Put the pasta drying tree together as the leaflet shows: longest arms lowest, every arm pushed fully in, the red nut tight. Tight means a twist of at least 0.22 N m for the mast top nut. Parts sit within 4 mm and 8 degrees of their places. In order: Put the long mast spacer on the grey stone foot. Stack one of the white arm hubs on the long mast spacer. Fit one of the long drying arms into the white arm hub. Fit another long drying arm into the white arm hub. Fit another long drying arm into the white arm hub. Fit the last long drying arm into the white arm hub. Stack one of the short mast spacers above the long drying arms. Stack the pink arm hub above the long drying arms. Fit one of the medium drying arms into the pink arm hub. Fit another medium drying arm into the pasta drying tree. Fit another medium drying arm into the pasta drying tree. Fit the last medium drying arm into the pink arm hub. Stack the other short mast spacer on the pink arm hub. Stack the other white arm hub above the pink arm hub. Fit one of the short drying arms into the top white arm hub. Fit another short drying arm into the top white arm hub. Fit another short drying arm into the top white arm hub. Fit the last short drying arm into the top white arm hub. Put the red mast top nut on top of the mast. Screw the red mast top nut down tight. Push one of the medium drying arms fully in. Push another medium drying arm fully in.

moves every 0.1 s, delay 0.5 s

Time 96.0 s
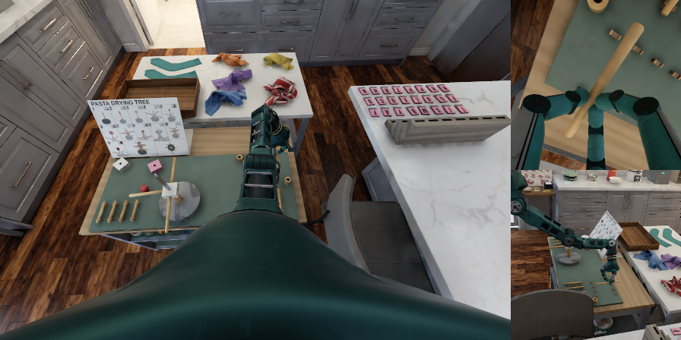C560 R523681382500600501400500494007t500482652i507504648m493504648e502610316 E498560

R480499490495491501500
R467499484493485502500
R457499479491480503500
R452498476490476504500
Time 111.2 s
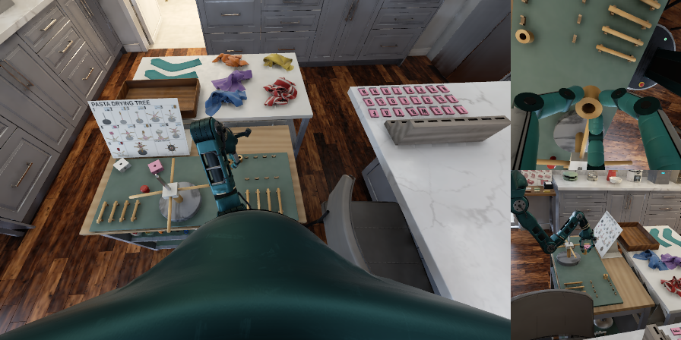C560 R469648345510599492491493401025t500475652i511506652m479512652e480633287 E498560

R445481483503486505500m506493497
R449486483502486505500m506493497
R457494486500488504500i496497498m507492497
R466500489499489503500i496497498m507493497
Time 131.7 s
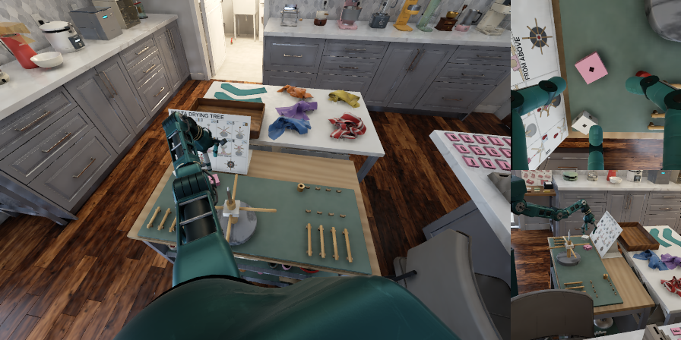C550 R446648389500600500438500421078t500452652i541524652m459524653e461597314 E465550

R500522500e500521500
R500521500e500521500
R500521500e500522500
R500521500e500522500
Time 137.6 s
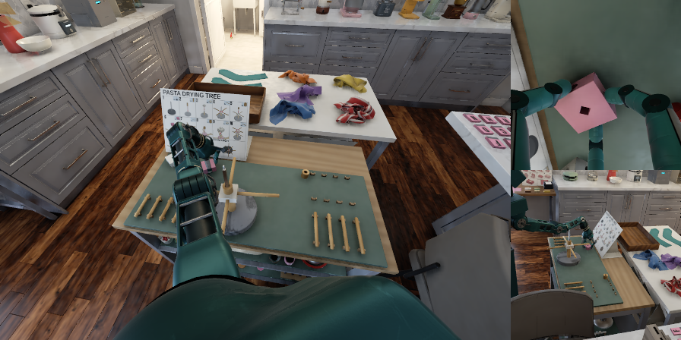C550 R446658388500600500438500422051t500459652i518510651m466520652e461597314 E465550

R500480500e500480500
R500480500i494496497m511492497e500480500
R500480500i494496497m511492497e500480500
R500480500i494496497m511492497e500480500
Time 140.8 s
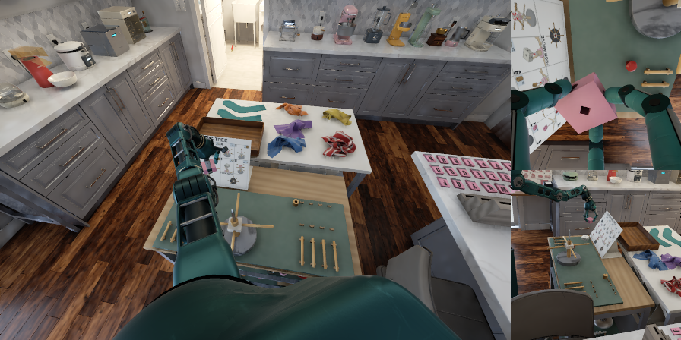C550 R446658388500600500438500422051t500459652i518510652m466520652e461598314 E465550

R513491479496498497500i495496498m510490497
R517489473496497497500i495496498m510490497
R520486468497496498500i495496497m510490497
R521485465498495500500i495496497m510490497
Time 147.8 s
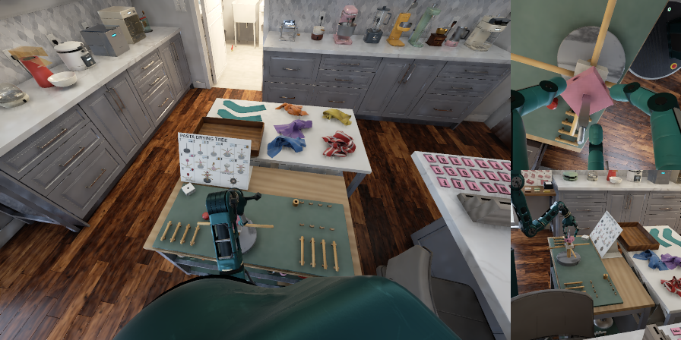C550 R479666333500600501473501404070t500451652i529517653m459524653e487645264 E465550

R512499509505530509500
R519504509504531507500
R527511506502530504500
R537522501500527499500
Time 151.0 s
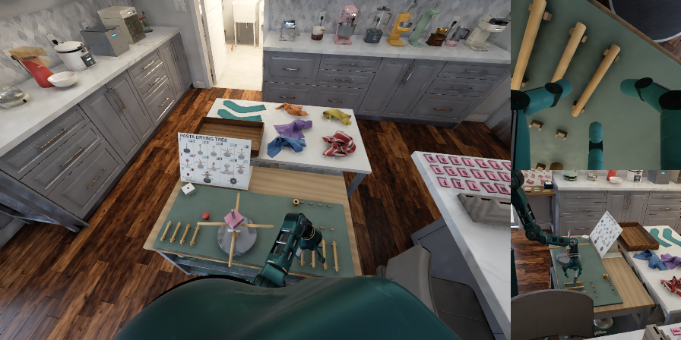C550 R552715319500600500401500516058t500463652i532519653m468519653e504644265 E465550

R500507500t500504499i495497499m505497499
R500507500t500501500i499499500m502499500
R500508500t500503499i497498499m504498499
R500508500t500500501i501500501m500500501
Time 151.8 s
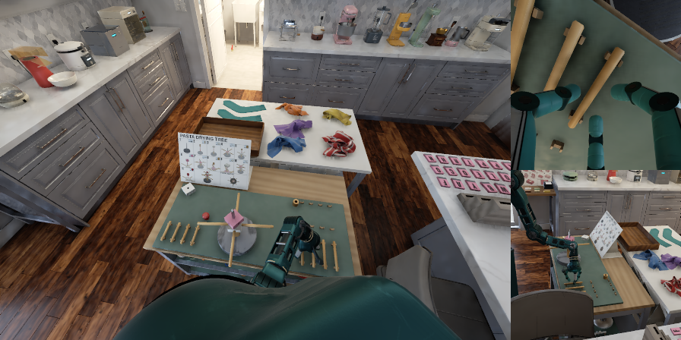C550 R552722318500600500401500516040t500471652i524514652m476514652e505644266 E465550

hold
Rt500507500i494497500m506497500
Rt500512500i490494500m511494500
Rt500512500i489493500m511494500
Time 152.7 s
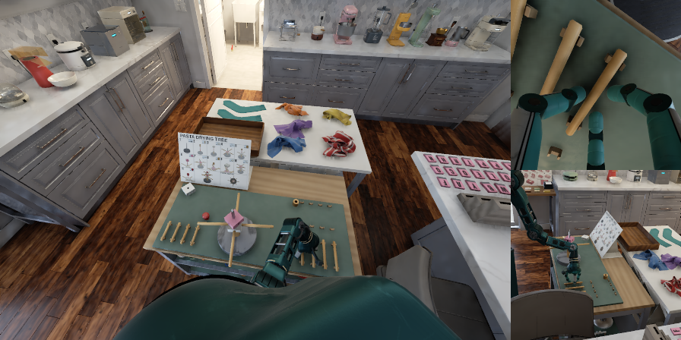C550 R552724318500600500401500516022t500481653i518510653m483510653e505644267 E465550

Rt500517491i482490489m518490489
Rt500516492i488493492m513493492
Rt500514494i493496496m507496496
Rt500512494i495497497m505497497
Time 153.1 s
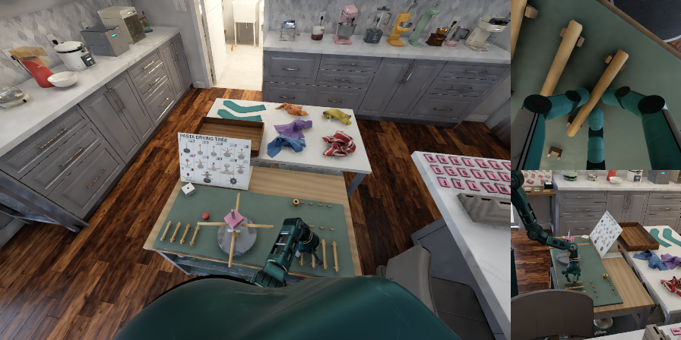C550 R552724318500600500401500516015t500483653i513507652m487507652e505644267 E465550

R500495500t500511495i497498498m503498498
R500486500t500510496i498499499m502499499
R498475500500498500500t500509496i499499499
R494467499501494500500m501499499
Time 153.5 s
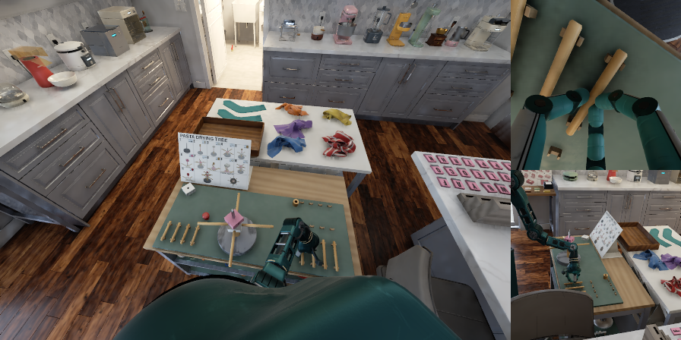C550 R552724318500600500401500516006t500482653i507504649m493504649e505644267 E465550

R486462498502491501500
R477459497503488503500i499500500m501499500
R468458496504485504500m502499499
R463459495504484505500i498499499
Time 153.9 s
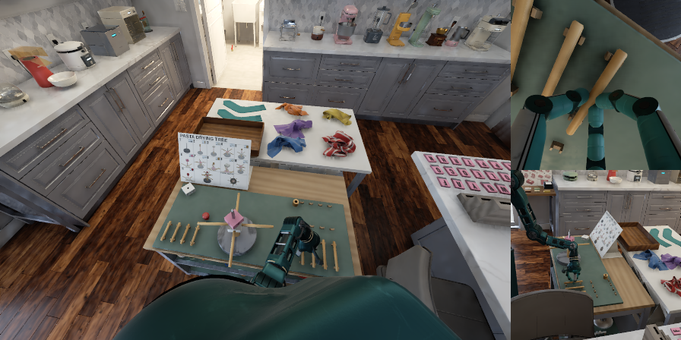C550 R552718318500600500401500515007t500482653i508504649m492504649e504644264 E465550

R458462495504483506500
R455464497503482507500
R452470498501480507500i499499499
R450476500497477506500
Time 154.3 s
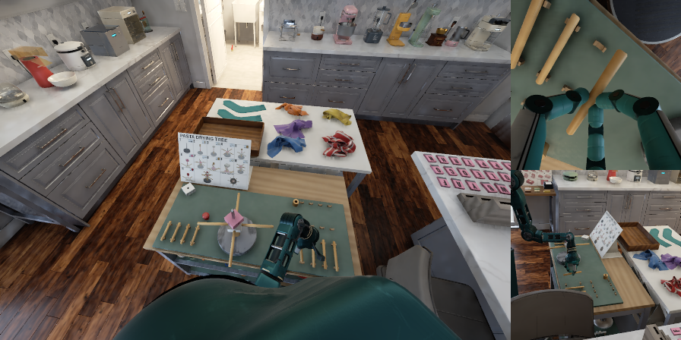C550 R543702318497600504400497498008t500482653i508505649m492505649e499647256 E465550

R449483501494475505500
R450487503492475505500
R454491504491477505500
R461493504492480504500
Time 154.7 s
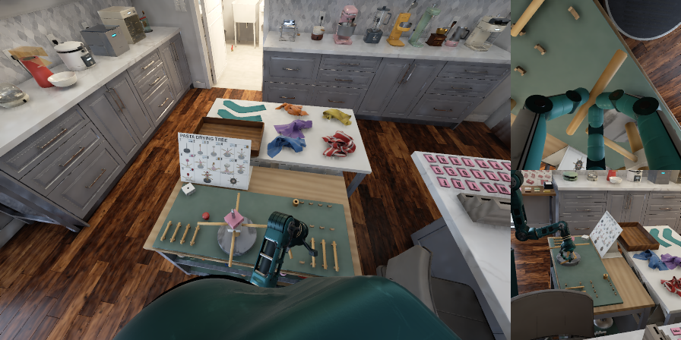C550 R525687316488599507404490473008t500482653i508505649m492504649e494648248 E465550

R469495503494485503500
R477497502496489502500
R485498502498493502500
R493499501499496501500
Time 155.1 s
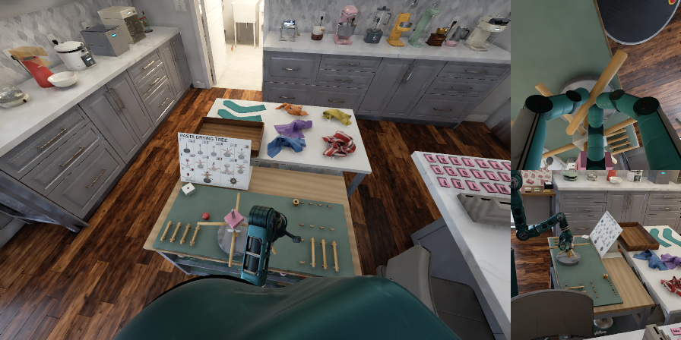C550 R505681316482598492419481444008t500482653i508505649m492504649e493648252 E465550

hold
hold
hold
R500500500500501501500
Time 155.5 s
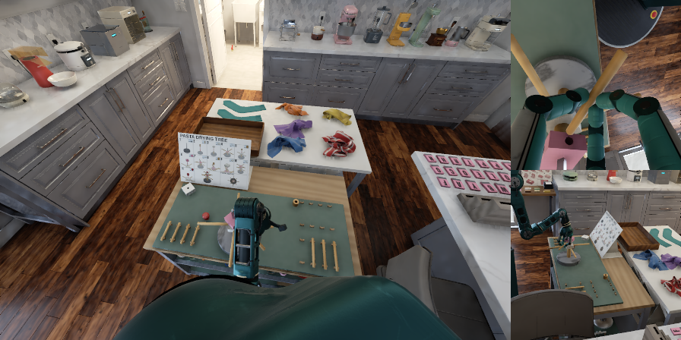C550 R495679317482597482431475432008t500482653i508505649m492504649e492647256 E465550

R498500502
R497499503501501501500
R496499504
R497499503
R497500503
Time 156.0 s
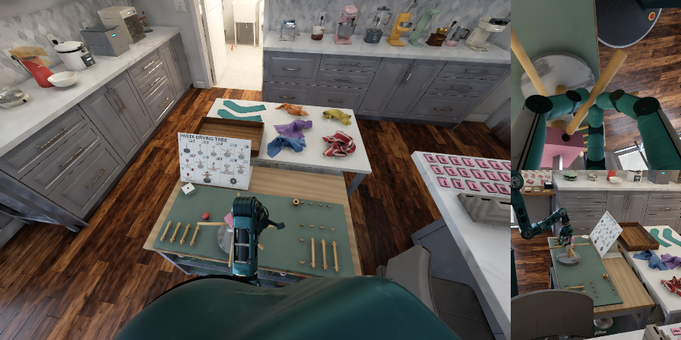C550 R494679317482597482432474432008t500482653i508505649m492504649e492647256 E465550

R497500503
R497500503
R497500503
R496500504
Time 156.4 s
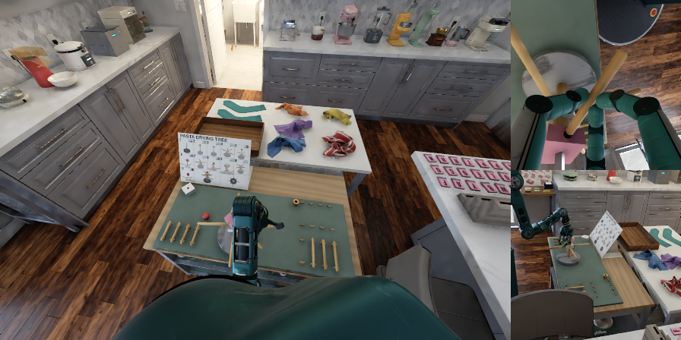C550 R493679318481597483431474432008t500482653i508505649m492504649e492647257 E465550

R496500504
R497500504
R497500504501500501500
R497501504501500502500
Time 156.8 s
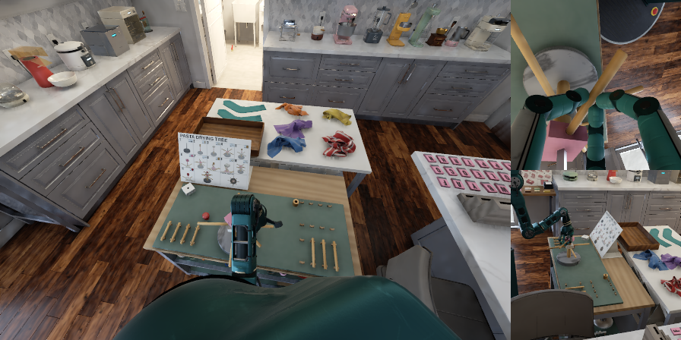C550 R492679319481597483431474432008t500482653i508505649m492504649e492647258 E465550

R497502503502500502500
R497501503
R497501502501500501500
R498500502501500501500t500510496i497499499
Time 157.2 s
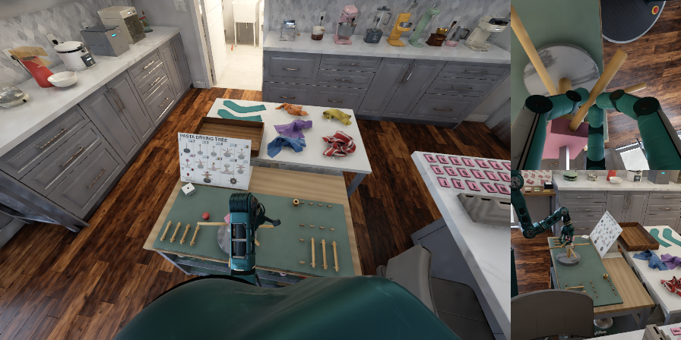C550 R490679321481597483431474432008t500482653i508505649m492504649e491647259 E465550

hold
Rm503498499
hold
Rt500508496i499499499m501499499
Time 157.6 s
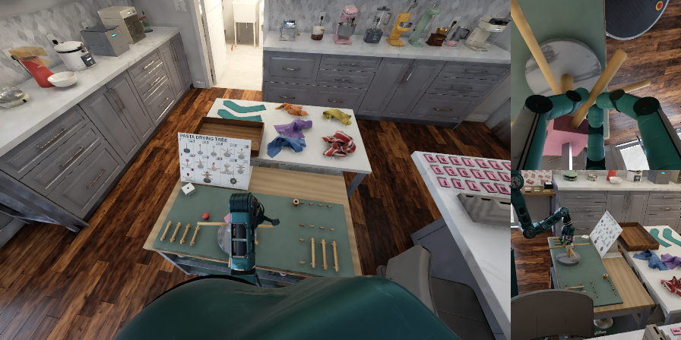C550 R489680322479596485432474432008t500482653i508505649m492504649e491647259 E465550

R500501501t500503497i504502501m496502501
Rt500498499i509505503m490506503
R501501500t500496499i511506503m489507503
Rt500495500i510506503m489506503
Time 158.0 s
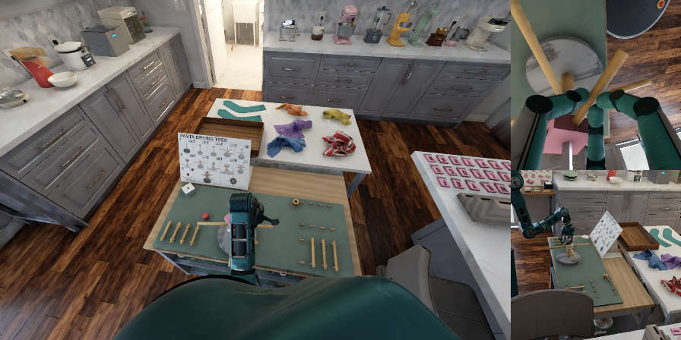C550 R489680323478596485432474431008t500482653i508505649m492504649e491647259 E465550

R502499499i505503501m494503501
R504493499t500499500m498501500
R506485500
R512477500501501500500
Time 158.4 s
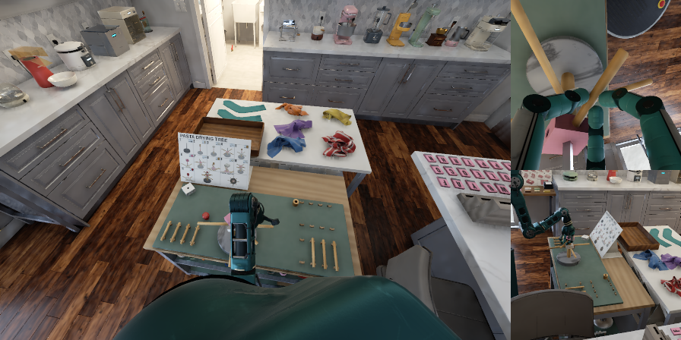C550 R489680323478596485432474431020t500480652i515509651m485509651e491647259 E465550

R519471499504503501500
R531477497506508501500
R544493496504515499500
R552510495501520496500
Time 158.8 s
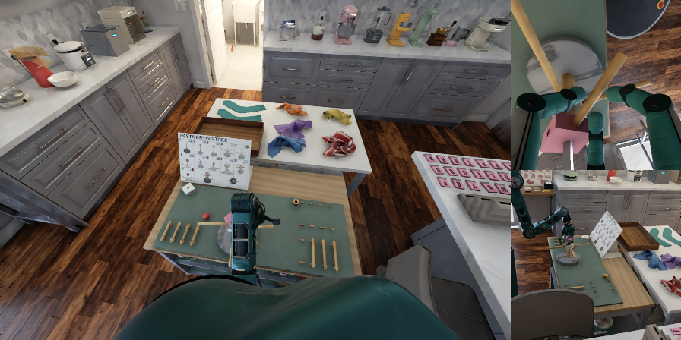C550 R491677322478596486432474431029t500477652i520511652m480512652e492647260 E465550

R554521495499522494500
R553527496498521493500
R551530496497520493500
R551532496497519493500
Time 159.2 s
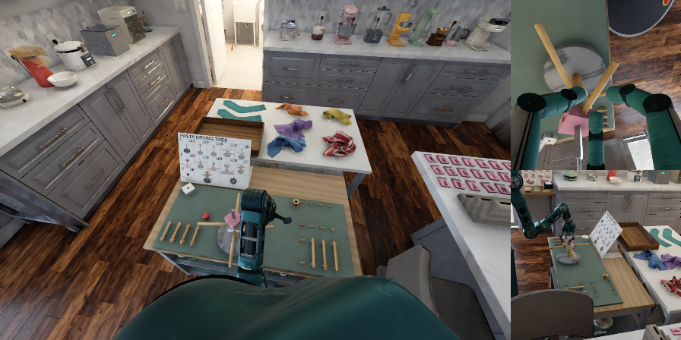C550 R503669322476597494425478438029t500477652i520511652m480511652e495646260 E465550

R550533496498519493500
R550534496498518493500
R549536496499518492500
R546537497499517492500
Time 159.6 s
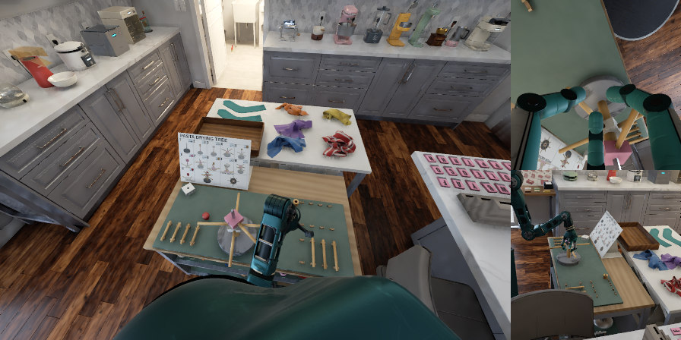C550 R525679320482598498408483464029t500477652i520511652m480511652e498647258 E465550

R542537497500516493500
R536534497500514494500
R528530497501511495500
R519524499501508496500
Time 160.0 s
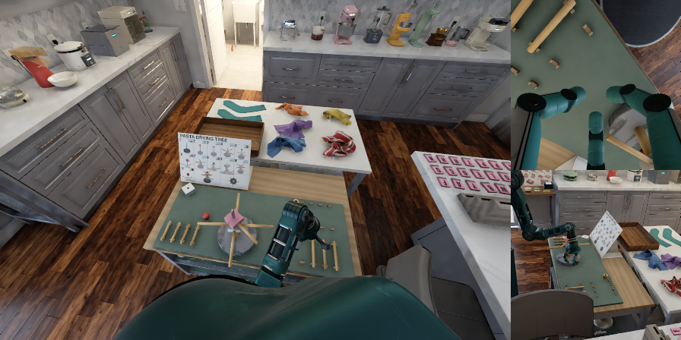C550 R545693318490600499401490490029t500477652i520511652m480511652e502646261 E465550

R512519499501506497500
R507513500501504498500
hold
hold
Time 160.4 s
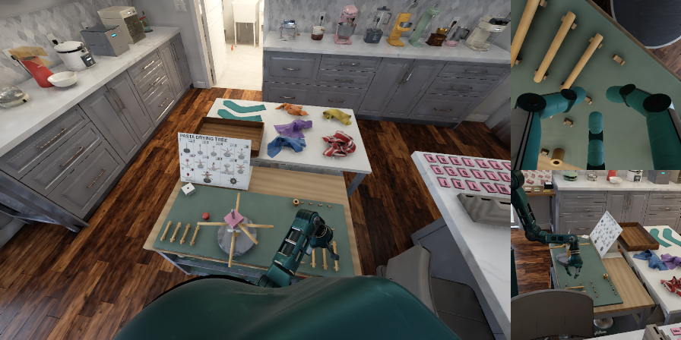C550 R561707317497600499401497510029t500477652i520511652m480511652e508644265 E465550

R500500500
hold
R500504500t500494500i505503500m495503500
R500512500
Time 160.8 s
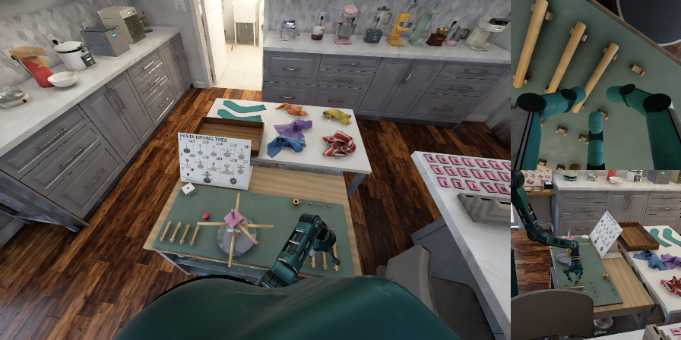C550 R564713317500600501401500516029t500477652i520511652m480511652e510643266 E465550

R499518500499500500500
R499521500
R500519500
R500516499
R500510500
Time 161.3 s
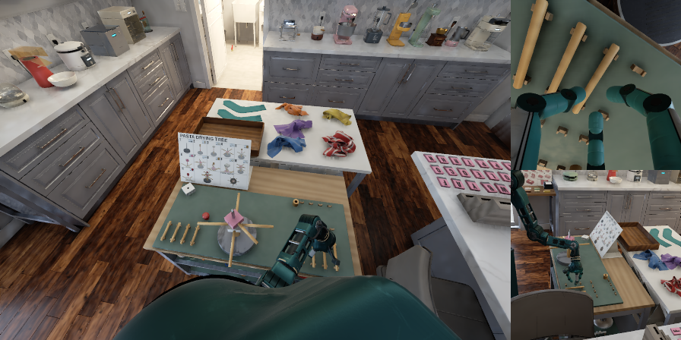C550 R565713317500600501401500516031t500476652i521512652m479512652e510643266 E465550

hold
hold
hold
Rt500505500i495497500m504498500
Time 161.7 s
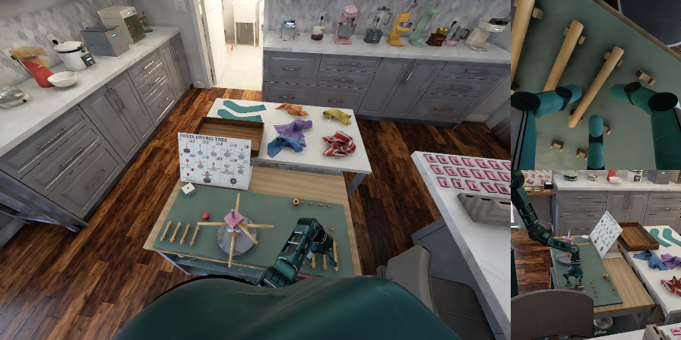C550 R564722316500600500401500516041t500471652i525514652m475514652e511642269 E465550

Rt500510500i491495500m509495500
Rt500511500i490494500m510494500
Rt500503500i498499500m502499500
Rt500505498i493496497m506496497
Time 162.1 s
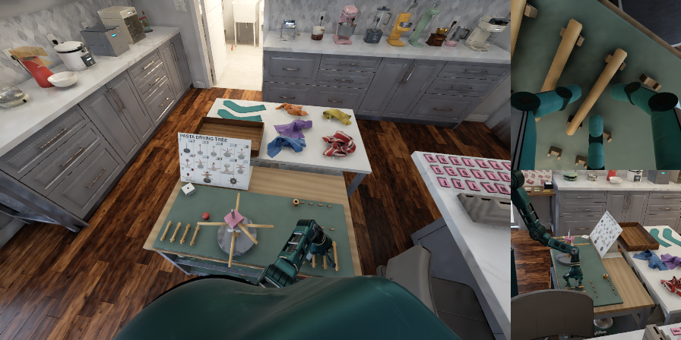C550 R564724317500600500401500516041t500471652i525514652m475514652e512641270 E465550

Rt500510495i487493493m512493493
Rt500516493i480488489m520489489
hold
hold
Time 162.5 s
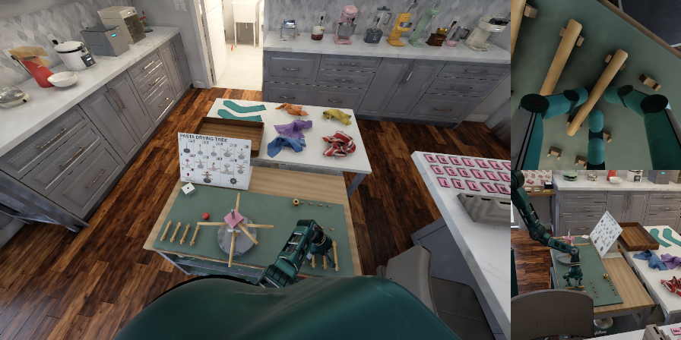C550 R564724317500600500401500516022t500481652i516509653m483510652e512641270 E465550

Rt500515493m510494494
R500495500
R500486500
R499478501502504500500
